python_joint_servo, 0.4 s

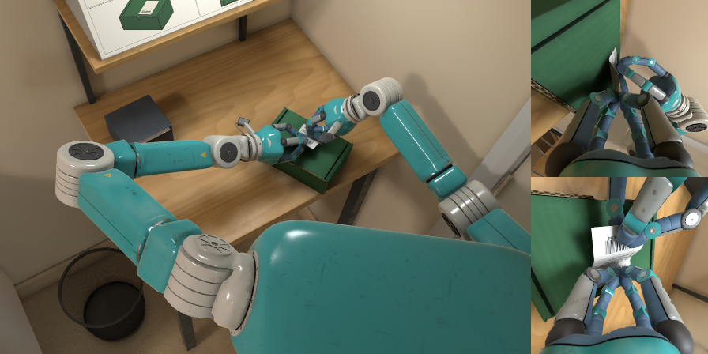R joints 58 -6 -26 54 45 -75 25, 536 113 945, 12 55 -83, 94 21 27, 5, tips 0 -9 123, 9 0 123, 0 9 123, -9 0 123. L joints 50 63 -77 109 -64 -2 10, 484 142 965, 49 -79 -37, 82 29 49, 0, tips 0 6 123, 7 0 123, 0 -6 124, -7 0 123. Torso joints 523. Base. Camera -240 206 2031, 50 0 -87, 11 -99 6
right.servo_j([1.010, -0.111, -0.456, 0.942, 0.782, -1.304, 0.439])
right.gripper.move(0.005)
right.move_thumb(0.000, -0.009, 0.123)
right.move_index(0.009, 0.000, 0.123)
right.move_middle(0.000, 0.009, 0.123)
right.move_ring(-0.009, 0.000, 0.123)
left.servo_j([0.865, 1.107, -1.347, 1.897, -1.118, -0.028, 0.168])
left.gripper.move(0.000)
left.move_thumb(0.000, 0.006, 0.123)
left.move_index(0.007, 0.000, 0.123)
left.move_middle(0.000, -0.006, 0.124)
left.move_ring(-0.007, 0.000, 0.123)
torso.move(0.523)
base.move(0.000, 0.000, 0.000)

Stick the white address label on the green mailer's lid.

right.servo_j([1.007, -0.114, -0.457, 0.931, 0.781, -1.294, 0.432])
right.gripper.move(0.004)
right.move_thumb(0.000, -0.009, 0.124)
right.move_ring(-0.008, 0.000, 0.123)
left.servo_j([0.863, 1.107, -1.345, 1.896, -1.118, -0.027, 0.168])
left.move_thumb(0.000, -0.007, 0.115)
left.move_index(-0.007, 0.001, 0.115)
left.move_middle(0.001, 0.012, 0.112)
left.move_ring(0.009, 0.001, 0.113)
